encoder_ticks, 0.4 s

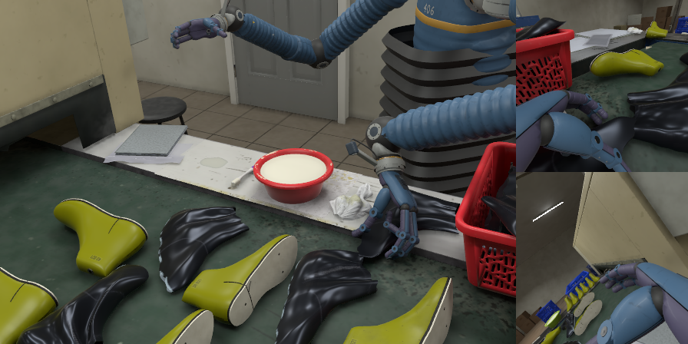R joints 32 37 -20 112 -107 34 -112, 749 -141 1048, 12 99 -6, 99 -12 3, 116, tips 15 -27 139, 23 111 142, 6 111 142, -11 111 137. L joints 96 80 -126 129 -147 99 8, 507 578 765, 54 23 -81, 44 -90 4, 80, tips 15 6 141, 24 -89 142, 6 -89 142, -9 -32 71. Torso joints 332. Camera 887 1419 1452, -15 -86 -49, -97 21 -7
2415,2473,1822,3323,829,2439,772,116,15,-27,139,23,111,142,6,111,142,-11,111,137,3140,2963,618,3514,375,3169,2138,80,15,6,141,24,-89,142,6,-89,142,-9,-32,71,332

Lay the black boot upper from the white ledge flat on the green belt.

2415,2473,1821,3323,828,2439,773,116,15,-27,139,23,111,142,6,111,142,-11,111,137,3139,2963,618,3513,375,3169,2139,70,15,1,142,24,-83,142,6,-83,142,-8,-32,71,332
